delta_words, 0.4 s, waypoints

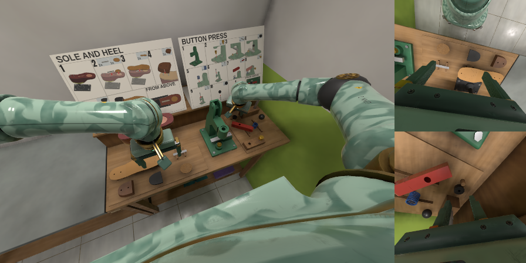R 224 538 525, 21 91 36, -87 0 49, 42. L -121 418 188, 0 100 0, -94 0 -35, 110. Base. Camera 599, 0 81 59, 100 0 0

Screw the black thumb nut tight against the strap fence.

R left 1 down 35 away 2 tipaway 1 L right 0 B500500500
